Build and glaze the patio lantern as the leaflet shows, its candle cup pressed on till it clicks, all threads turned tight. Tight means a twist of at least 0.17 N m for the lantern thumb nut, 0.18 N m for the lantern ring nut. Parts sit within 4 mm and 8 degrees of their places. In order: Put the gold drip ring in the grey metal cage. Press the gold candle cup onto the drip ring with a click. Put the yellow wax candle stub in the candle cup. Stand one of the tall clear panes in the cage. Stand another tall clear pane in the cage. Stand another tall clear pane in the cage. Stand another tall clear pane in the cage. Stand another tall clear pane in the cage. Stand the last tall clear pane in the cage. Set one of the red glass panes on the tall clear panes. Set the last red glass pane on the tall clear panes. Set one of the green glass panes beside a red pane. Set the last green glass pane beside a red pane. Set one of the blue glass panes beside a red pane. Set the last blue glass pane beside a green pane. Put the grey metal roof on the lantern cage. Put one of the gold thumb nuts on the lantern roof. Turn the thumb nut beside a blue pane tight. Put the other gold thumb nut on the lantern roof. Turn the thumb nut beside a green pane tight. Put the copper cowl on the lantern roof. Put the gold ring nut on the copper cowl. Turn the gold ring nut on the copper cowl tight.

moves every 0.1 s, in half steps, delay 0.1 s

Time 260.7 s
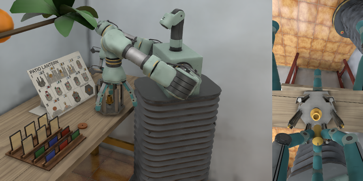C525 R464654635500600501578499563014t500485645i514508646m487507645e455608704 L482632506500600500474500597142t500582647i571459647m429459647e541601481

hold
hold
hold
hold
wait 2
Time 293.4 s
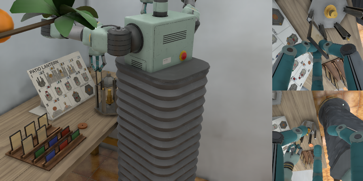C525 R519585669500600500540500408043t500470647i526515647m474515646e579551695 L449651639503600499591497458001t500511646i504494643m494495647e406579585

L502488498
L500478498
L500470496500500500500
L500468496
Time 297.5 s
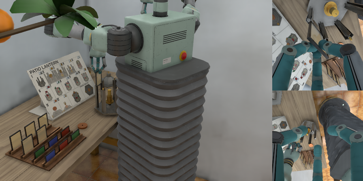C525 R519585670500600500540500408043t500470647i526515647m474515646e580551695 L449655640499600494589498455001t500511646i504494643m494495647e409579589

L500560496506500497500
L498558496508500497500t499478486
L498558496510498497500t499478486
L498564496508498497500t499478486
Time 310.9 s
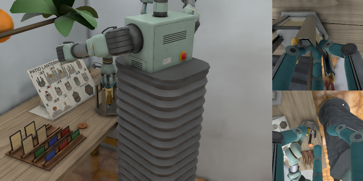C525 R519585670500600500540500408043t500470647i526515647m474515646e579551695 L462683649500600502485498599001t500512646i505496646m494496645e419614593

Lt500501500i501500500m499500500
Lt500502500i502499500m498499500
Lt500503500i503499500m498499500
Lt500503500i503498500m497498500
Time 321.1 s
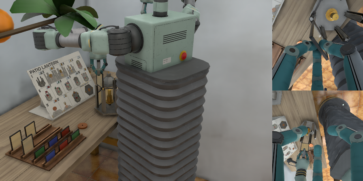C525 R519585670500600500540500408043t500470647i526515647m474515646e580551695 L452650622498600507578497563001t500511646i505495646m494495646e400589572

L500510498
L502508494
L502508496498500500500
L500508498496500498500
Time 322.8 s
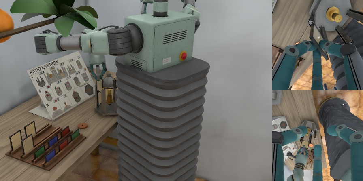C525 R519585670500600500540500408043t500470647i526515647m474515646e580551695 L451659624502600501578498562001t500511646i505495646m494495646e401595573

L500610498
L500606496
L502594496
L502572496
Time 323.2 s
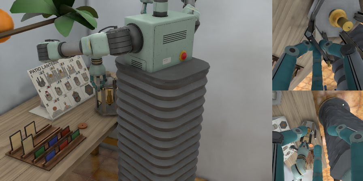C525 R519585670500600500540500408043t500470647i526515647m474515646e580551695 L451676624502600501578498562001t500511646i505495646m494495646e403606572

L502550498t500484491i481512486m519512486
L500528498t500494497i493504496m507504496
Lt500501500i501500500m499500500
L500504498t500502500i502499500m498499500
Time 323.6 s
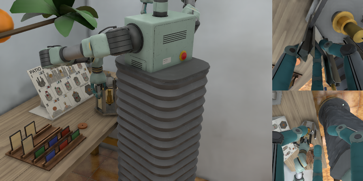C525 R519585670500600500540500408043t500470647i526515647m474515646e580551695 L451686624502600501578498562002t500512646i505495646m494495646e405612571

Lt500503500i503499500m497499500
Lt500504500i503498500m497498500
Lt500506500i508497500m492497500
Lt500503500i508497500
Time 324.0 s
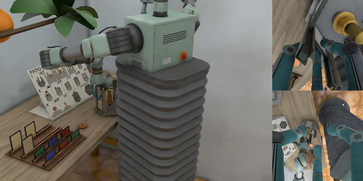C525 R519585670500600500540500408043t500470647i526515647m474515646e580551695 L451687624502600501578498562009t500516647i508493646m491493646e405612571

Lt500500499i506499500
L500494498t500498500m498499500
L500476496t500499500
L498454496500498502500t500503500i503498500m497499500
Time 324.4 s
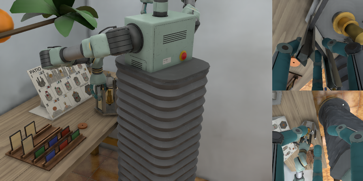C525 R519585670500600500540500408043t500470647i526515647m474515646e580551695 L451687624502600501578498562019t500518646i515491646m485491646e405612571

L493432489498494502500t500503500
L482420480498486504500
L454428450496464504500e468464445
L424444422498440502500e460476396
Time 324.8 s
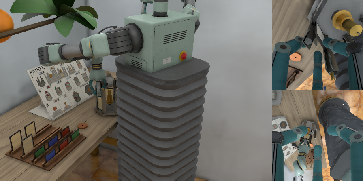C525 R519585670500600500540500408043t500470647i526515647m474515646e580551695 L450679623501600501577499564025t500520646i518490646m482490646e403607571

L398458395498420500500
L387466384500412500500
L381470380500408500500
L381474380500408500500
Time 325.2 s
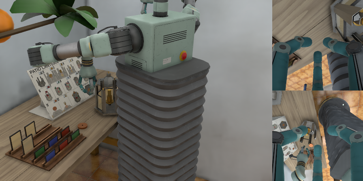C525 R519585670500600500540500408043t500470647i526515647m474515646e580551695 L437671610500600500550500587025t500520646i518489646m482490646e397603552

L381480380498406500500
L383488380498406500500
L381498380498406502500
L383508380500406502500
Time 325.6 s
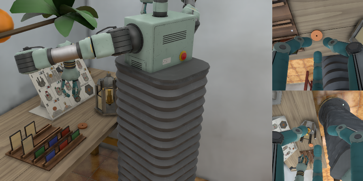C525 R519585669500600500540500408043t500470647i526515647m474515646e580551695 L418668592501600500502500600025t500520646i518489646m482490646e396600526

L381518382500406502500
L383526382500406500500
L383532382500408500500
L385536384500408500500
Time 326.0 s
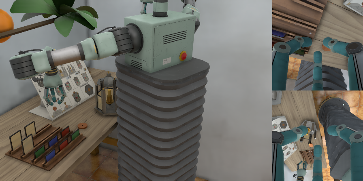C525 R519585669500600500540500408043t500470647i526515647m474515646e580551695 L400670574500600500453500588025t500520646i518489646m482490646e400596505

L393534391500414502500
L404532402500422502500
L430532428500444502500
L456534452500464502500
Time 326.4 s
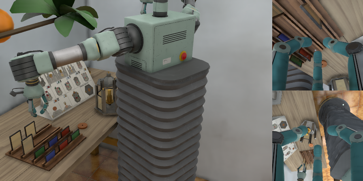C525 R519585669500600500540500408043t500470647i526515647m474515646e580551695 L382676557501600500418500557025t500520646i518489646m482490646e405594494

L480526476500482502500
hold
hold
hold
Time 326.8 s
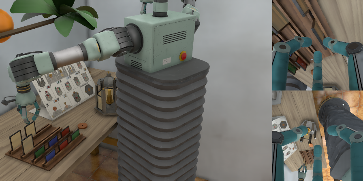C525 R519585669500600500540500408043t500470647i526515647m474515646e579551695 L376681551500600500410500543025t500520646i518489646m482490646e406594493

hold
hold
hold
L504496502
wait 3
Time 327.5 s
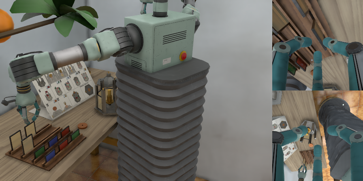C525 R519585669500600500540500408043t500470647i526515647m474515646e579551695 L376681551500600500410500543025t500520646i518489646m482490646e406594493

hold
L504514500
L504530500t500496500i497502500m504502500
L504544500t500495500
L504544500i496502500m504502500
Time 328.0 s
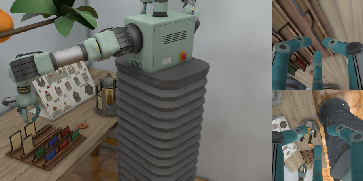C525 R519585669500600500540500408043t500470647i526515647m474515646e579551695 L376683551500600500410500543024t500520646i518490646m482490647e406595493

L502532502t500495500i496502500m504502500
Lt500495500i496502500m504502500
L502504500t500495500i496502500m504502500
Lt500497500i496503500m505503500
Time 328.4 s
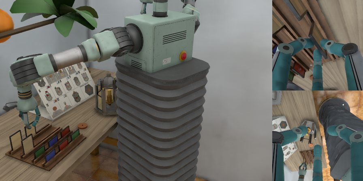C525 R519585669500600500540500408043t500470647i526515647m474515646e579551695 L376689551500600500410500543013t500513647i513492646m487493647e405598495

Lt500501500i496503500m500501500
Li495503500
Li495504499m499500499
Li495504499
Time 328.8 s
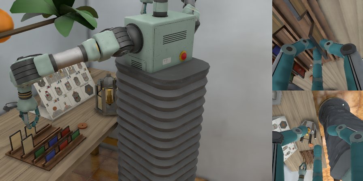C525 R519585669500600500540500408043t500470647i526515647m474515646e579551695 L376689551500600500410500543010t500514647i510494647m489493647e405598495

Lt500498499i498502499m502501499
Lt500490495i489507493m511507494
L504494500t500483491i480512485m520512487
L504478500t500478487i475516479m524514482
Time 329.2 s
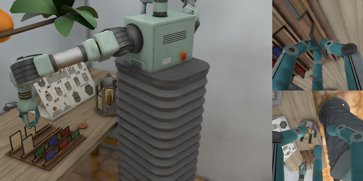C525 R519585669500600500540500408043t500470647i526515647m474515646e579551695 L376689551500600500410500543006t500513647i507495647m490494646e405598495

L502456500i477515481m521513484
L504432502
L509418507500502500500i478515482
L534420527500516500500m521513483
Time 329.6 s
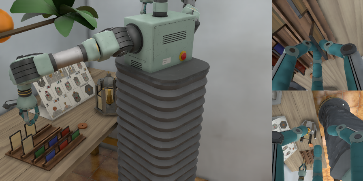C525 R519585669500600500540500408043t500470647i526515647m474515646e579551695 L376685552500600500410500543001t500512646i504495645m493495644e406596494

L558428553500534500500
L586436579498552500500
L606440597498562500500i479516482e474506552
L616440608500568500500
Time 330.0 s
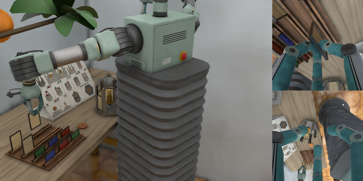C525 R519585669500600500540500408043t500470647i526515647m474515646e579551695 L383673558500600500416500555001t500512646i504495645m494495644e405593494

L621440610500570500500
L621438610500572500500
L621438610500572500500
L621438610500570500500
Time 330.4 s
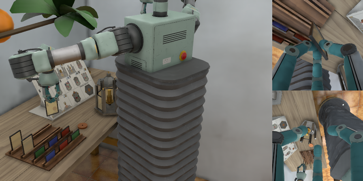C525 R519585669500600500540500408043t500470647i526515647m474515646e579551695 L401665574500600500441500581001t500512646i505496645m494495644e400595505

L621440610500570498500
L621440610500570498500
L621440610500570498500
L621442610500570500500
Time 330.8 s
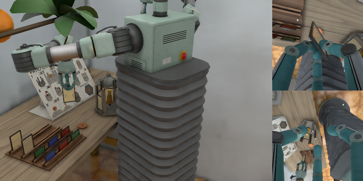C525 R519585669500600500540500408043t500470647i526515647m474515646e579551695 L417657589500600500471500596001t500512646i505496645m494495644e395596526

L623446611500570500500
L623452611500572500500
L625460613500572498500i480517482
L625470613500572496500
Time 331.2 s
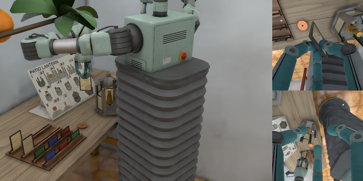C525 R519585670500600500540500408043t500470647i526515647m474515646e579551695 L438647609500600500513500599001t500512646i505496645m494495644e395593554

L625478615501572492500
L625488615499572490500i477515481
L625496615499570490500
L616504606499566492500
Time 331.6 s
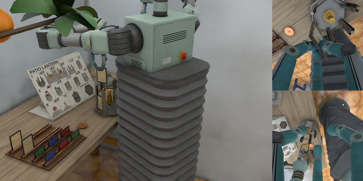C525 R519585670500600500540500408043t500470647i526515647m474515646e580551695 L455644625502600499546500589001t500512646i505496645m494496644e404589580

L603510593501558492500
L573522564500542494500
L543530538
L519528514
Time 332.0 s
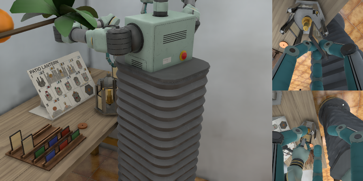C525 R519585670500600500540500408043t500470647i526515647m474515646e580551695 L474645643506600496575498566001t500512646i504496645m494495644e417588599

hold
L500506498
hold
hold
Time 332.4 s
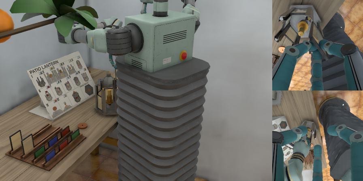C525 R519585670500600500540500408043t500470647i526515647m474515646e579550695 L476649645507600496578497563001t500512646i504495645m494495644e419590601

hold
hold
hold
L498498494
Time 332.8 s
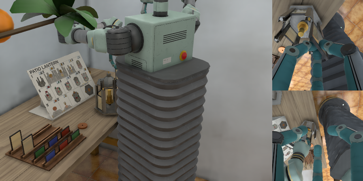C525 R519585670500600500540500408043t500470647i526515647m474515646e580551695 L477649645507600496578497563001t500512646i504495645m494495644e420590601

L497498492
hold
hold
hold
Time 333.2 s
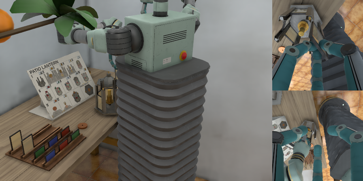C525 R519585670500600500540500408043t500470647i526515647m474515646e579551695 L476649644507600496578497563001t500512646i504495645m494495644e419590601

hold
L498498498
L498502498
L496508498
L496512498500500502500
L496510500
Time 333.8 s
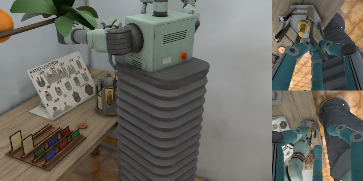C525 R519585670500600500540500408043t500470647i526515647m474515646e579551695 L476650644507600496578497563001t500512646i504495645m494495644e419591601

L496508502
L498506500502502502500
L500508496504502502500
L505508492508500505500
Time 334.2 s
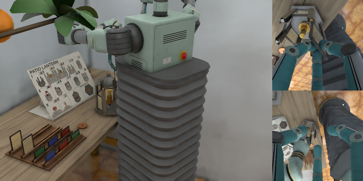C525 R519585670500600500540500408043t500470647i526515647m474515646e579551695 L475652645505600496578498562001t500512646i504495645m494495644e419591601

L507510489507500507500
L507510489509500507500
L505508488
hold
